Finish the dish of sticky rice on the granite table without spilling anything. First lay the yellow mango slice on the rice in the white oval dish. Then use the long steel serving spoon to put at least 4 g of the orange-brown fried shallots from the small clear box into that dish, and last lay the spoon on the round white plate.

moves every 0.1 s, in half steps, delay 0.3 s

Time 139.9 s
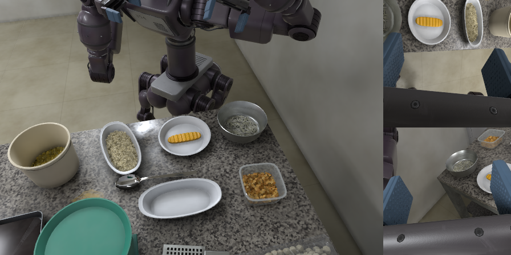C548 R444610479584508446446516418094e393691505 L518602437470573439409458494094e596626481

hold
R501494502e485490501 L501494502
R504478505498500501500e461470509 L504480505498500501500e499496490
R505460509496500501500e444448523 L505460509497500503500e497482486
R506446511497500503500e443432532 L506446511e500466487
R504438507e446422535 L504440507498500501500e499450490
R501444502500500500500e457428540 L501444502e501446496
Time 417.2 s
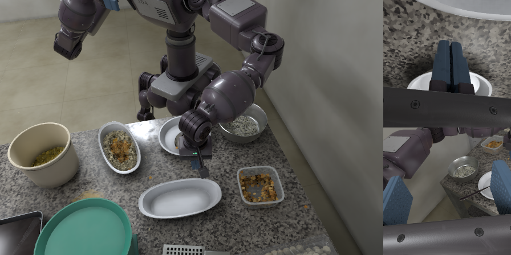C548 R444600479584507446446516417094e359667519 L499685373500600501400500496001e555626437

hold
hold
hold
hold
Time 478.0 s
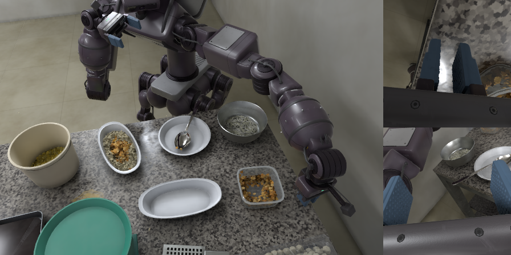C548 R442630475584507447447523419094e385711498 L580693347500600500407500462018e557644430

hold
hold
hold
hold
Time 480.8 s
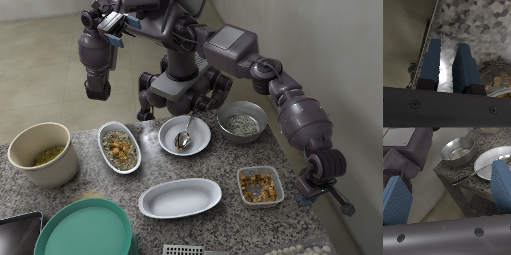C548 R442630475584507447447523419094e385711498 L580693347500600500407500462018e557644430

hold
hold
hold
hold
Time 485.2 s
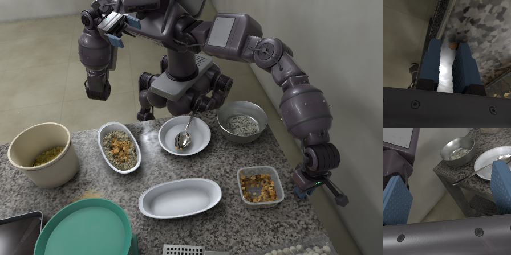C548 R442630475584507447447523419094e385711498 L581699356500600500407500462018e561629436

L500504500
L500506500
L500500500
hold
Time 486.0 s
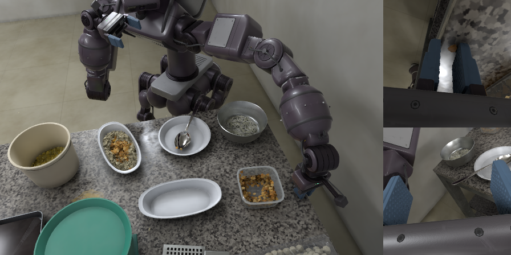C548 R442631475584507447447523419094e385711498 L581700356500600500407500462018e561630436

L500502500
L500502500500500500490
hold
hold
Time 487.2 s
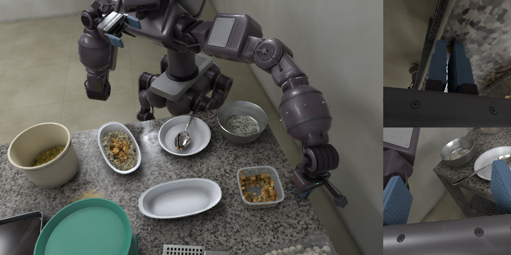C548 R442630475584507447447523419094e385711498 L581700356500600500407500463007e561630436

L502496499
L502488499
L500476500
L500466500
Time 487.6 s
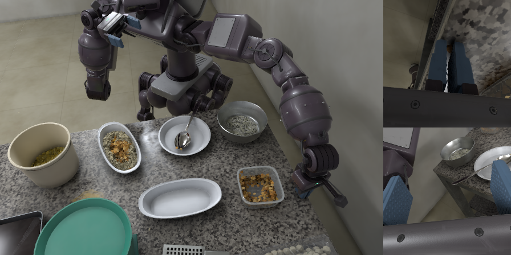C548 R442630475584507447447523419094e385711498 L581700356500600500407500463006e561630436

L500454500
L500446500
L500446500
L500458500
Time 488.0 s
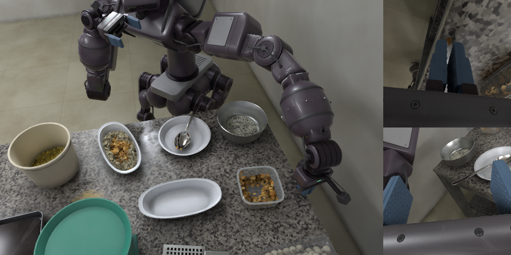C548 R442630475584507447447523419094e385711498 L581694356500600500407500462006e560627436

L500480500
L500494500
hold
hold
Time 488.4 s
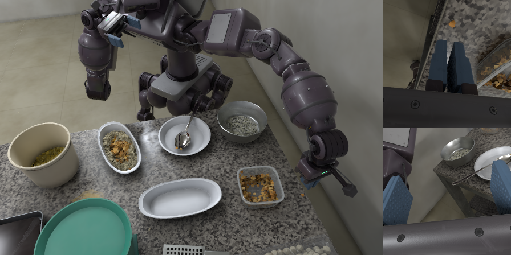C548 R442630475584507447447523419094e385711498 L581685356500600500407500462006e558622437

hold
hold
hold
hold
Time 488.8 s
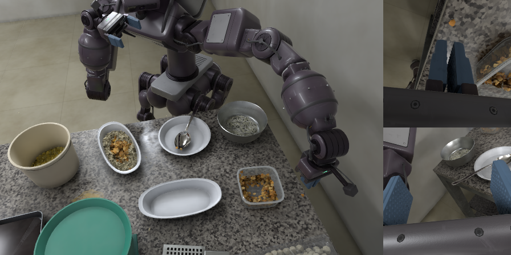C548 R442630475584507447447523419094e385711498 L581685356500600500407500462006e558621437

hold
hold
hold
hold
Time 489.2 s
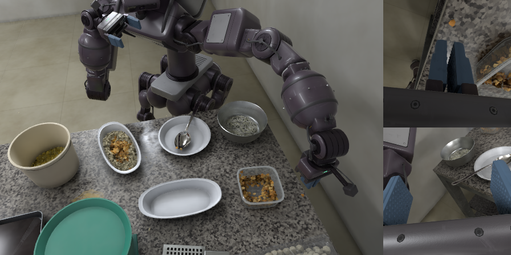C548 R442630475584507447447523419094e385711498 L581685356500600500407500462006e558621437

hold
hold
hold
hold
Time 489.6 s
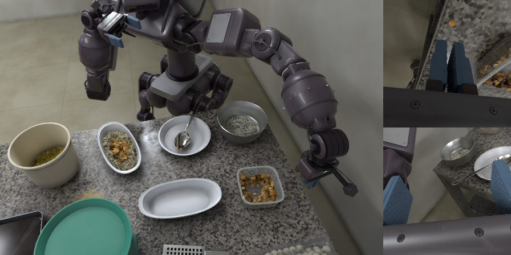C548 R442630475584507447447523419094e385711498 L581685356500600500407500462006e558621437

hold
hold
hold
hold
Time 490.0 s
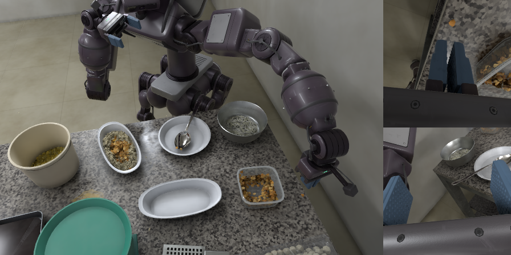C548 R442630475584507447447523419094e385711498 L581685356500600500407500462006e558621437

hold
hold
hold
hold
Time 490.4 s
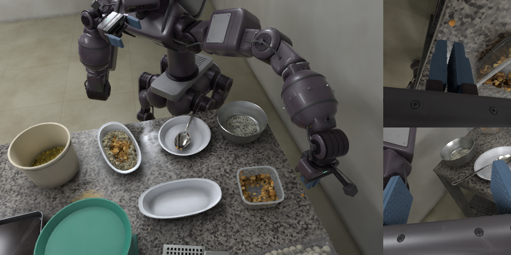C548 R442630475584507447447523419094e385711498 L581685356500600500407500462006e558621437

hold
hold
hold
hold
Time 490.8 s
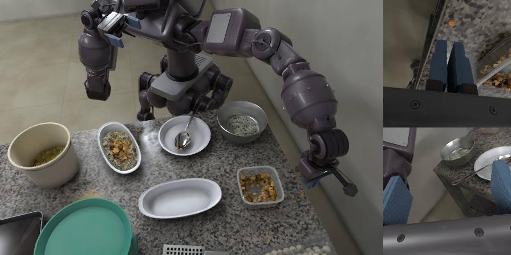C548 R442630475584507447447523419094e385711498 L581685356500600500407500462006e558621437

hold
hold
hold
hold
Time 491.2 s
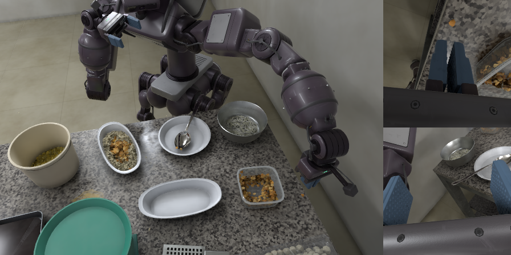C548 R442630475584507447447523419094e385711498 L581685356500600500407500462006e558621437

hold
hold
hold
hold
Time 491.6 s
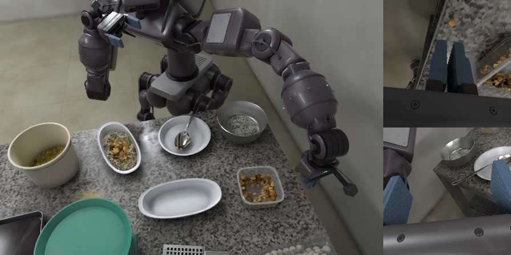C548 R442630475584507447447523419094e385711498 L581685356500600500407500462006e558621437

hold
hold
hold
hold
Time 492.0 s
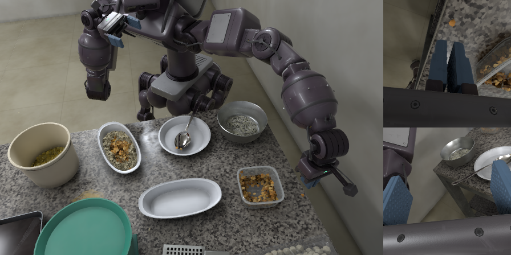C548 R442630475584507447447523419094e385711498 L581685356500600500407500462006e558621437

hold
hold
hold
hold
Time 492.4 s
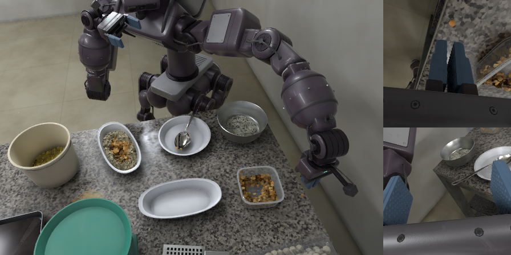C548 R442630475584507447447523419094e385711498 L581685356500600500407500462006e558621437

hold
L497512499500500500512
L497526499
L496538499
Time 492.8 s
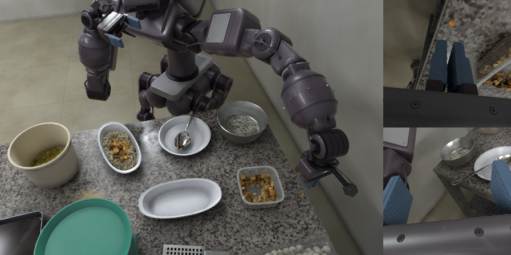C548 R442630475584507447447523419094e385711498 L581685356500600500407500462006e558621437

L496540499
L496534499
L500530500
L500526500
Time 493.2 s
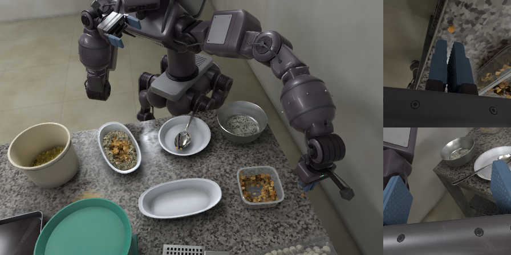C548 R442631475584507447447523419094e385711498 L580690355500600500407500462011e559623437

L500524500
L500522500
L500520500
L500514500
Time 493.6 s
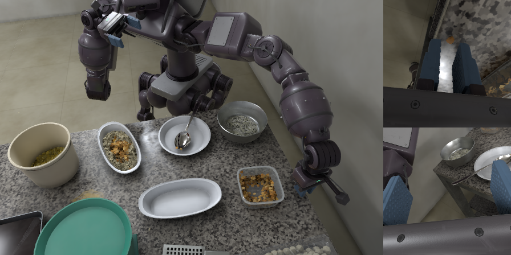C548 R442630475584507447447523419094e385711498 L580696355500600500407500462018e560627436

L500508500
L500506500
hold
hold
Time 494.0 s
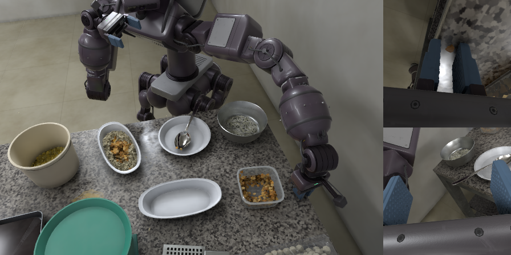C548 R442630475584507447447523419094e385711498 L580699355500600500407500463018e561629436

L500504500500500500490
hold
hold
hold
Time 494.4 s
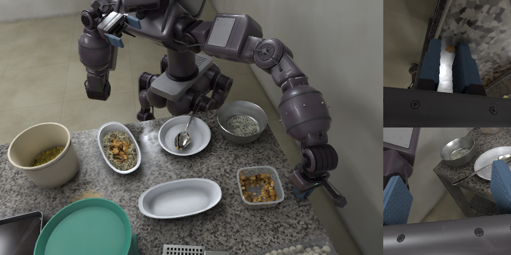C548 R442630475584507447447523419094e385711498 L580700355500600500407500463018e561630436

hold
hold
hold
hold
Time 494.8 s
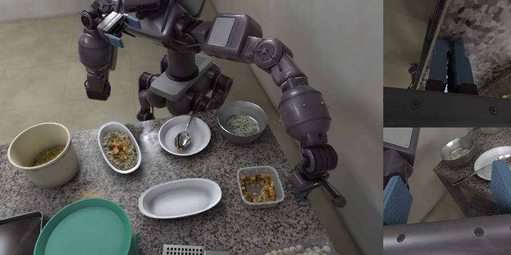C548 R442631475584507447447523419094e385711498 L580700355500600500407500463006e561630436

hold
hold
hold
hold
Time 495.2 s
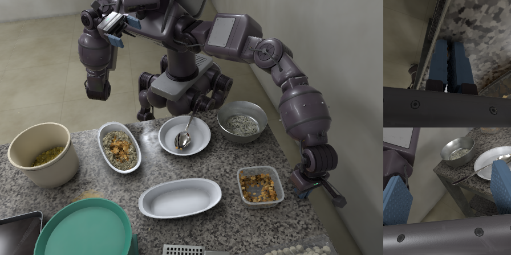C548 R442630475584507447447523419094e385711498 L580700355500600500407500463006e561630436

hold
hold
hold
hold
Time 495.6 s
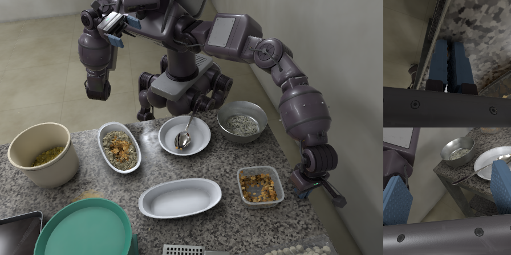C548 R442630475584507447447523419094e385711498 L580700355500600500407500463006e561630436

L503496501
L503488501
L502474499
L500462500
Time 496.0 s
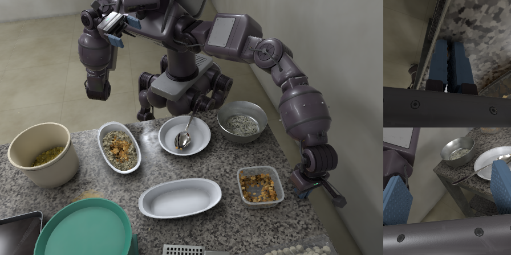C548 R442630475584507447447523419094e385711498 L580700355500600500407500463006e561630436

L500450500
L500444500
L499446498
L500460500
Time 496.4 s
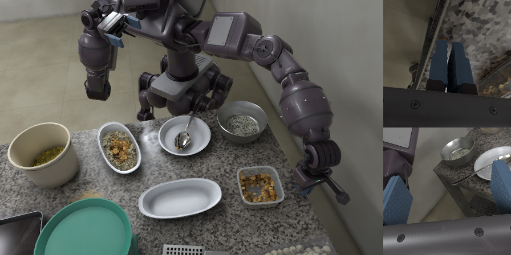C548 R442630475584507447447523419094e385711498 L580694355500600500407500463005e560627436

L500478500
hold
hold
hold
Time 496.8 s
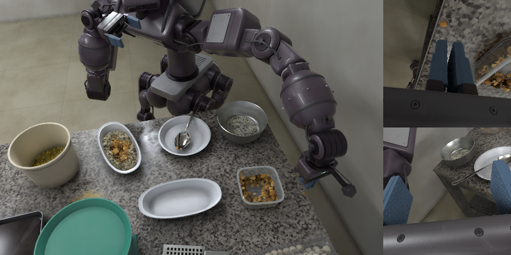C548 R442630475584507447447523419094e385711498 L580684355500600500407500463005e558621437

hold
hold
hold
hold
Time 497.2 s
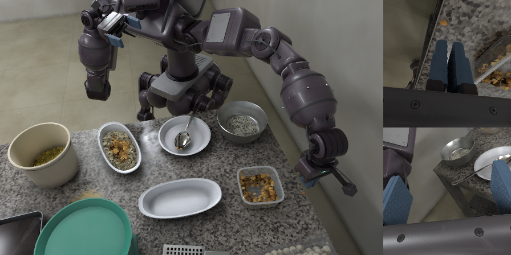C548 R442630475584507447447523419094e385711498 L580684355500600500407500463005e558621437

hold
hold
hold
hold
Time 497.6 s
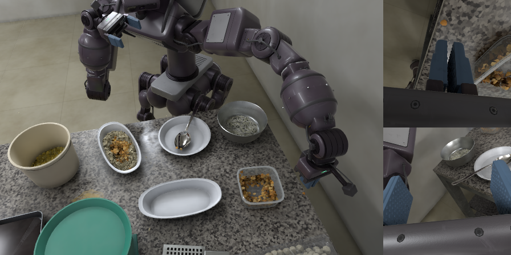C548 R442630475584507447447523419094e385711498 L580684355500600500407500463005e558621437

hold
hold
hold
hold
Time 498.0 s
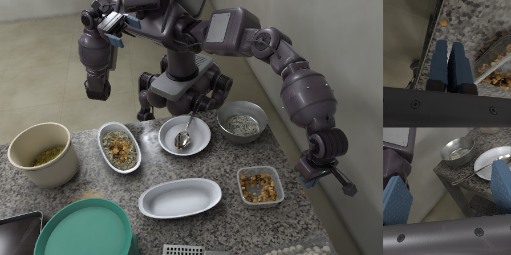C548 R442630475584507447447523419094e385711498 L580684355500600500407500463005e558621437

hold
hold
hold
hold
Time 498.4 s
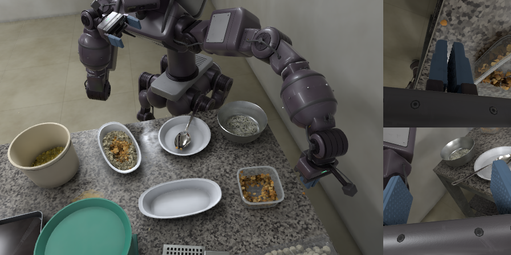C548 R442630475584507447447523419094e385711498 L580684355500600500407500463005e558621437

hold
hold
hold
hold
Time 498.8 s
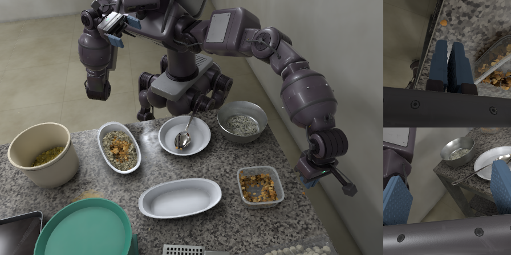C548 R442630475584507447447523419094e385711498 L580684355500600500407500463005e558621437

hold
hold
hold
hold
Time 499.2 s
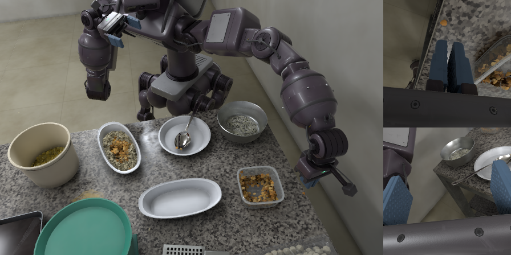C548 R442630475584507447447523419094e385711498 L580684355500600500407500463005e558621437

hold
hold
hold
hold
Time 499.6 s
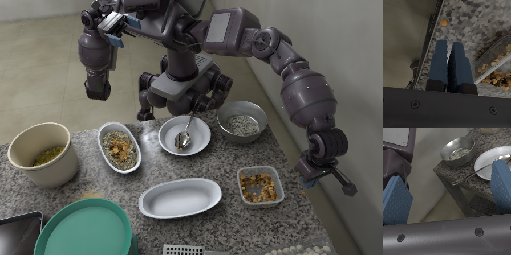C548 R442630475584507447447523419094e385711498 L580684355500600500407500463005e558621437

hold
hold
hold
hold
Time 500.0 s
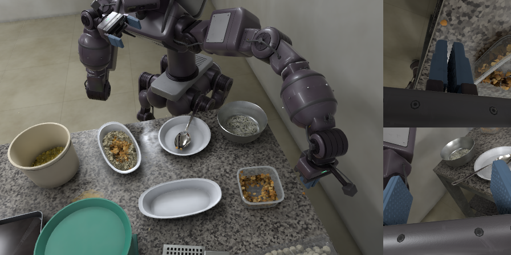C548 R442630475584507447447523419094e385711498 L580684355500600500407500463005e558621437

hold
hold
hold
hold
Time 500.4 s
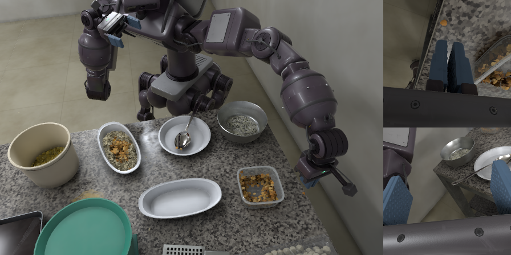C548 R442630475584507447447523419094e385711498 L580684355500600500407500463005e558621437

hold
hold
hold
hold
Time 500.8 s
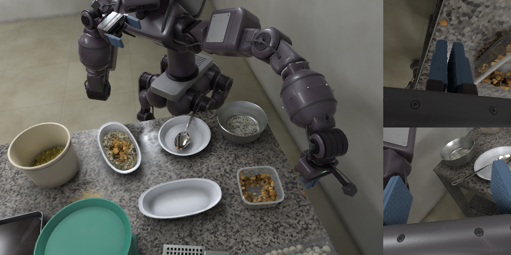C548 R442630475584507447447523419094e385711498 L580684355500600500407500463005e558621437

hold
hold
hold
hold
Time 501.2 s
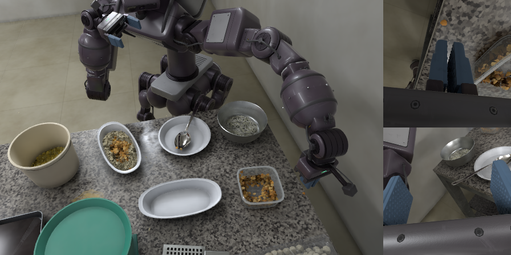C548 R442630475584507447447523419094e385711498 L580684355500600500407500463005e558621437

hold
hold
R501494502e490492501 L500494500498500501500
R503480503498500501500e472472503 L500478500e509490508
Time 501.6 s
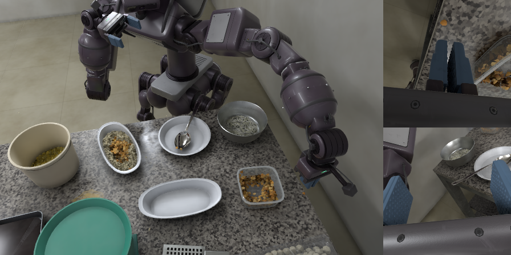C548 R442630475584507447447523419094e385711498 L580684355500600500407500463005e558621437

R504462507496500501500e456450513 L501458502497500503500e522488516
R505446509497500503500e453432518 L501444504e532494521
R504436507e456422521 L501436504499500503500e542508524
R501444504498500501500e466432531 L504446505e541528520
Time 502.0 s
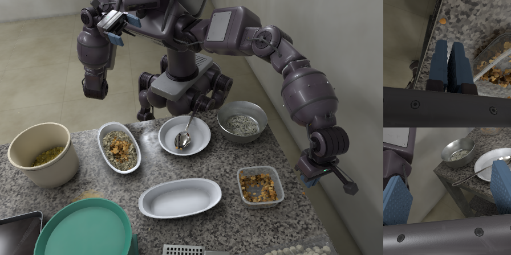C548 R442628476584507447447522418094e383709498 L580681355500600499407500463005e558619438

R500454500e473446539 L498460501500500500500e527534510
R499460498e478450541 L499466498e509522501
R499458498e481446543 L494460496e494500496
R498458501502500499500e480446547 L493456498e485488493
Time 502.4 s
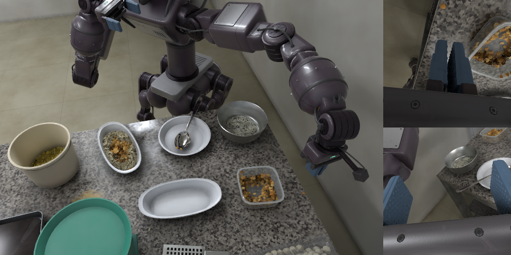C548 R443616477584507447446520418094e374694501 L581668356498600498407497463005e565620442

R497462497e478446552 L496462499e476480491
R497468492e477450556 L495470498503502497500e466474488
R495482491503500497500e479460562 L495484498e457476485
R493498492e481480544 L497500497503500497500e466486486
